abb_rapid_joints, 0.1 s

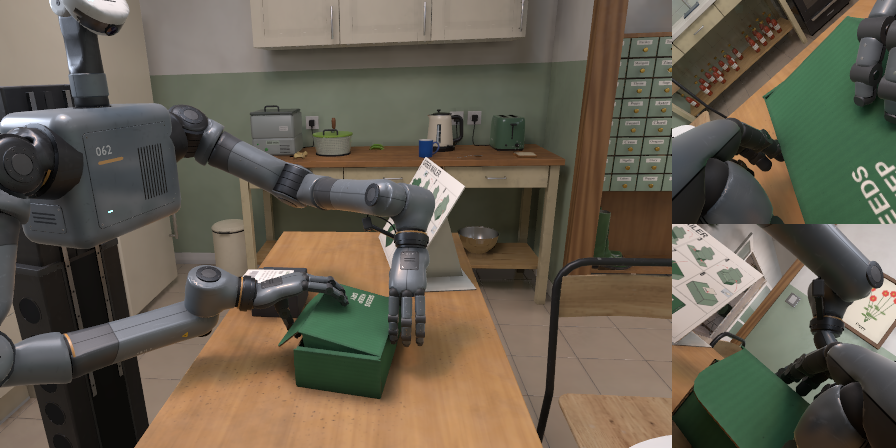R joints 10 35 -59 112 -44 -32 76, 485 49 74, 53 34 -78, 66 41 63, 96, tips 19 -11 122, 29 104 124, 6 105 125, -18 105 121. L joints 52 30 -40 74 74 -75 -41, 645 78 73, -2 11 -99, -20 97 11, 96, tips 16 14 121, 29 -103 124, 6 -107 125, -18 -107 121. Torso joints 654. Base. Camera 834 -728 522, -35 89 -30, 93 36 -3
T_ROB_R: MoveAbsJ [10.4,34.7,-59.4,111.8,-44.4,-32.4,75.6], vmax, fine, tool0;
T_ROB_R: g_MoveTo 96.0;
T_ROB_R: Set_thumb [19.2,-10.6,121.8];
T_ROB_R: Set_index [28.9,104.5,123.6];
T_ROB_R: Set_middle [5.6,105.2,124.5];
T_ROB_R: Set_ring [-17.8,104.9,120.7];
T_ROB_L: MoveAbsJ [51.5,29.7,-39.8,73.8,73.6,-75.1,-41.4], vmax, fine, tool0;
T_ROB_L: g_MoveTo 96.0;
T_ROB_L: Set_thumb [15.9,14.5,121.1];
T_ROB_L: Set_index [28.7,-102.7,123.8];
T_ROB_L: Set_middle [5.6,-106.8,124.7];
T_ROB_L: Set_ring [-18.0,-106.8,121.2];
Set_torso [653.6];
Set_base [0.0,0.0,0.0];

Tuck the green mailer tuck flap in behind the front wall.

T_ROB_R: MoveAbsJ [15.0,35.9,-60.8,113.6,-36.4,-36.3,71.9], vmax, fine, tool0;
T_ROB_R: g_MoveTo 84.0;
T_ROB_R: Set_thumb [16.2,-6.6,122.8];
T_ROB_R: Set_index [29.0,104.8,124.3];
T_ROB_R: Set_middle [5.6,105.1,124.6];
T_ROB_R: Set_ring [-17.7,104.4,120.7];
T_ROB_L: MoveAbsJ [46.9,30.4,-35.6,74.5,78.1,-71.3,-48.0], vmax, fine, tool0;
T_ROB_L: Set_thumb [17.6,12.1,122.3];
T_ROB_L: Set_index [27.7,-96.7,125.8];
T_ROB_L: Set_middle [5.6,-106.9,124.7];
T_ROB_L: Set_ring [-18.0,-106.5,121.2];
